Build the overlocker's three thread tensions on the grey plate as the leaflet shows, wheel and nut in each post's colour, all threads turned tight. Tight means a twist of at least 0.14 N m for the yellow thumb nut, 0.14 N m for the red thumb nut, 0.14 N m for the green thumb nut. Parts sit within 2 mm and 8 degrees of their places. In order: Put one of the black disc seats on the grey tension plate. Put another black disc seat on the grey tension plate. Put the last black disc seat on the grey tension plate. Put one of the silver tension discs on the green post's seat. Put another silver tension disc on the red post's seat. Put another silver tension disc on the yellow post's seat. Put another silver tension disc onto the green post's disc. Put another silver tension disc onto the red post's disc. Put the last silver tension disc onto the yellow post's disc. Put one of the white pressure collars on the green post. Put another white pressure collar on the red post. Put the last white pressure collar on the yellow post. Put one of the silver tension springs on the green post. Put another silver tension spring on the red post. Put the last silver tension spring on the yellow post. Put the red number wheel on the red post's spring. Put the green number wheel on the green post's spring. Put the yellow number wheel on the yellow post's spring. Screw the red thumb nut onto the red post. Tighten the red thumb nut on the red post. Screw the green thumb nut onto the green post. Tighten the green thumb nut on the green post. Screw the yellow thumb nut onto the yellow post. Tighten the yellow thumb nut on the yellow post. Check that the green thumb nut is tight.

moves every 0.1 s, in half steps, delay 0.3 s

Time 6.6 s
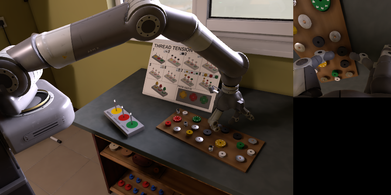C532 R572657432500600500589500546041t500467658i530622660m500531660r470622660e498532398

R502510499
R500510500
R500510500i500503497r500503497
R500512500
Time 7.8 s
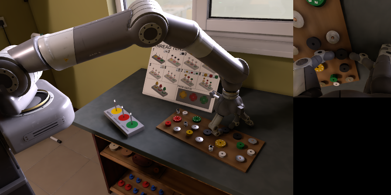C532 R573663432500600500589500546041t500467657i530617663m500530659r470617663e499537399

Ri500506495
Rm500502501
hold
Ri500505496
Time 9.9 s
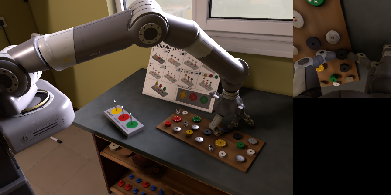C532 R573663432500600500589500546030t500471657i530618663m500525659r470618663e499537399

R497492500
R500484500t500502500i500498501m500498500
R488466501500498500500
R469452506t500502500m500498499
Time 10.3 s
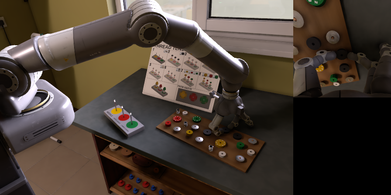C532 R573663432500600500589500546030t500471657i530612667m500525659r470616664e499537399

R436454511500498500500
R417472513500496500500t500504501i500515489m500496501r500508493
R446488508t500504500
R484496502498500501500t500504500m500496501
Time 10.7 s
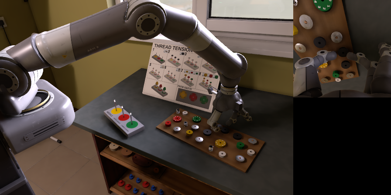C532 R570656432500600500588500547027t500473657i530610668m500523659r470617664e497529398

Rt500504500m500495500
Rt500504500m500495500
Rt500504500m500495500
Rt500504500m500495500
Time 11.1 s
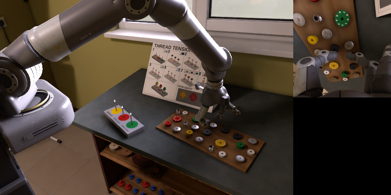C532 R558652434501600500588499548020t500476658i530624658m500519660r470623659e492518398

R500500500t500504500m500495500
Rt500504500m500495500
Rt500505500m500495500
Rt500505500
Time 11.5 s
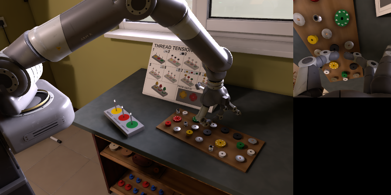C532 R558652434500600500588500548010t500481658i530624657m500513660r470623658e493519398

R504502499t500496499m500509500
R519504496t500486501m500519500
R535506493500498500500t500481500m500522500
R551510491
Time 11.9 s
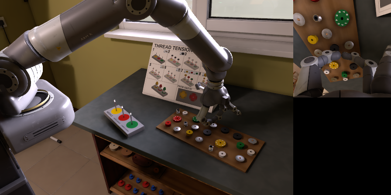C532 R558652434500600500588500548000t500485659i530624657m500508660r470623658e493518398

R557512492500498500500
R545516493500498500500
R528516497t500498500
R512510499t500499500
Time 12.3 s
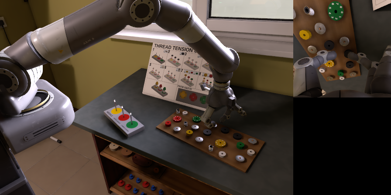C532 R565653433500600500587500549035t500470659i530624657m500528660r470623658e495524398

hold
hold
R500508500
R500518500
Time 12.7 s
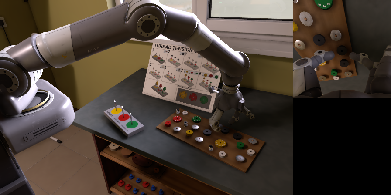C532 R572657432499600500587501549042t500466658i530624657m500531660r470623658e498532399

R500526500
R499526498
R499520498
R500512500
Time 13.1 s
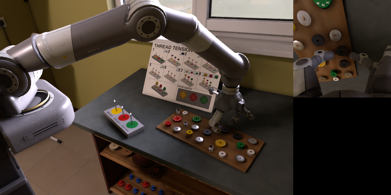C532 R572658432500600500587500549042t500466658i530624657m500531660r470623658e498533399

hold
R498504501500498500500
Rt500505500m500496500
Rt500506500
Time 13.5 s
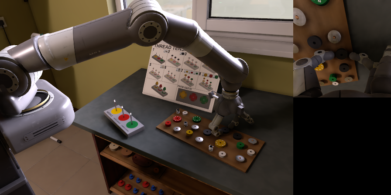C532 R572663432500600500587500549041t500466658i530624657m500530660r470623658e499536399

Rm500496500
Rt500504500m500496500
Rm500496500
Rt500503500m500496500
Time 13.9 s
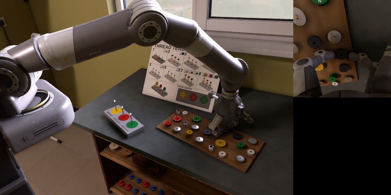C532 R572663432500600500587500550036t500469658i530624657m500528659r470623658e499536399

Rt500503500m500496500
Rt500499500i500499500m500499500r500501499
Rt500500499i500497503m500498499r500498502
Rt500501499i500495505m500497499r500496503
Ri500492506r500495504
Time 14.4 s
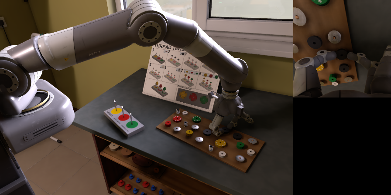C532 R572663432500600500587500550028t500472658i530624657m500524660r470623658e499536400

Ri500495504
hold
hold
R499500498i500503497r500502498
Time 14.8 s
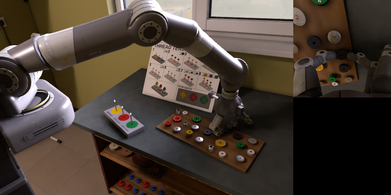C532 R572663432500600500587500550028t500472657i530619662m500523659r470617664e499536400

R499496498
R500488500
R497478502
R482464503
R465452507
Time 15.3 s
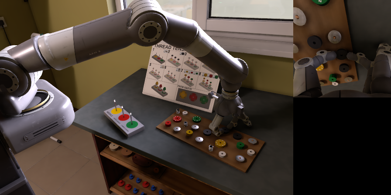C532 R572662432500600500587500550028t500472657i530612667m500523659r470612667e499536399

R430456510500498500500
R398470517
R383480521500498500500e460418497
R380482520500496503500
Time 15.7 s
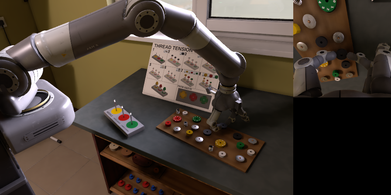C532 R568655432500600500587500550028t500472657i530611668m500523659r470611668e496527399

R380482518500496503500
R380480520
R380482520500498503500
R382482519500496503500
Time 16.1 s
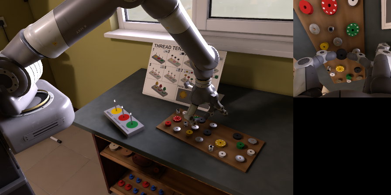C532 R545650437501600500585499552028t500472657i530611668m500523659r470611668e487509399

R383482518
R382482519498498501500
R380482520498496501500
R380482520
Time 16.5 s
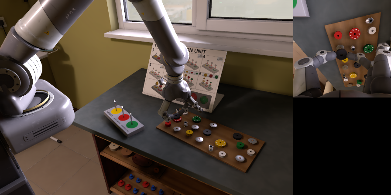C532 R518646441501600500584499554028t500472657i530611668m500523659r470611668e476495403

R383482518500498503500
R390484518500498503500
R414492515501498502500
R440500510501498502500
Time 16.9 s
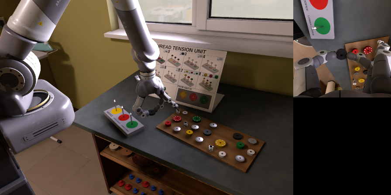C532 R492642446501600500583499556028t500472657i530611668m500523659r470611668e463485411

R471504504
hold
hold
hold
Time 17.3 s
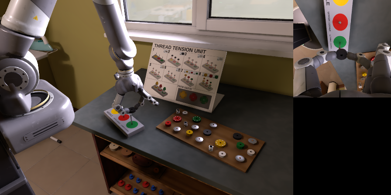C532 R473639449501600500582499557028t500472657i530611668m500523659r470611668e453479416

R498504501
R498508501
R498510501
R500508500
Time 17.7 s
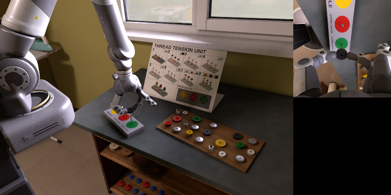C532 R472640449500600500582500557028t500472657i530611668m500523659r470611668e453479416

R500510500
R500514500
R500524500
R500536500
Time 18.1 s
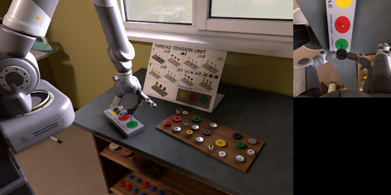C532 R471642449500600500582500557028t500472657i530611668m500523659r470611668e454481418

R500548500
R500554500
R500546500
R500534500t500501500i500505497r500505497
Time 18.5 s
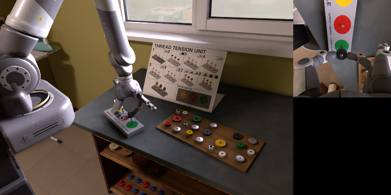C532 R471647450500600500582500557028t500472657i530611668m500523659r470611668e457484422

R499518498i500502499m500499500r500502499
R499506498t500499500i500499500m500501500r500499500
Rt500498500m500502500
R500500500t500496500i500497502m500504500r500497502
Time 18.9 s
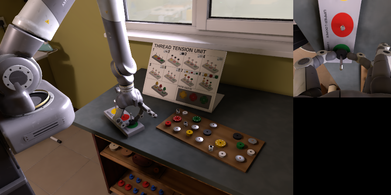C532 R471657450500600500582500557028t500472657i530612668m500523659r470611668e461492431

Rt500495500i500501500m500505500r500501500
Rt500497500i500507495m500505500r500507495
Ri500510492r500510492
Ri500510492r500510492
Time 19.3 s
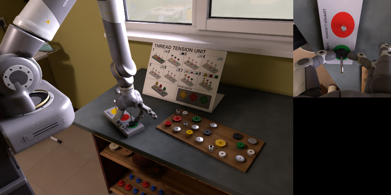C532 R471658449500600500582500557032t500470657i530610668m500525660r470610668e461492432

R500494500i500508493r500508493
R500486500i500505496m500501500r500505496
R503464498i500503497r500503497
R512444496m500501500
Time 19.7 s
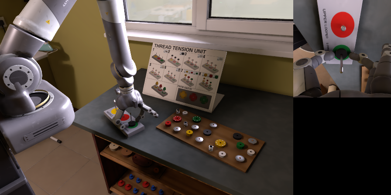C532 R471658449500600500582500557039t500467657i530619662m500530660r470619662e461492432

R544434489500498500500t500499500
R578440481i500504497
R606468475498498501500i500503497r500503497
R620500470498496501500i500504497r500503497
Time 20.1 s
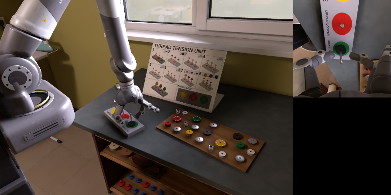C532 R473651449500600500582499557040t500467657i530622659m500531660r470622659e458487425

R624516472501496502500
R623516470500496500500r500503497
R621514468500496500500r500503497
R621516471500496497500r500506494
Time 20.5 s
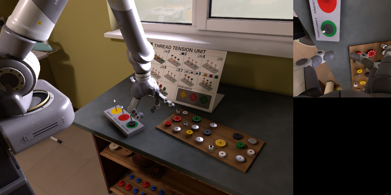C532 R493643444500600500581500559041t500466657i530624657m500531660r470619662e465486409

R624516469500496497500
R623516470500496497500
R623514470500496497500
R621514471499496498500
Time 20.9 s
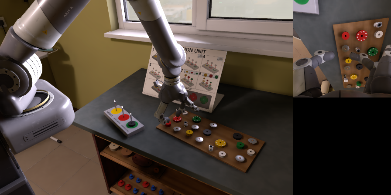C532 R520647437499600500579501562041t500466657i530624658m500531660r470617663e478496400

R623516470500496500500
R621516471502496499500
R616514470500496497500
R608512474499496496500
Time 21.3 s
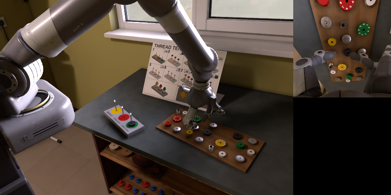C532 R548650430499600500577501564041t500466657i530624658m500531660r470619662e489510395

R588516481
R563522487500498497500
R535516493
hold
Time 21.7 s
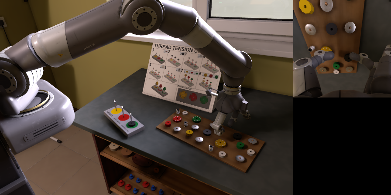C532 R573653423499600500575501567041t500466657i530624658m500531660r470619662e497529393

hold
hold
R500510500
R500520500
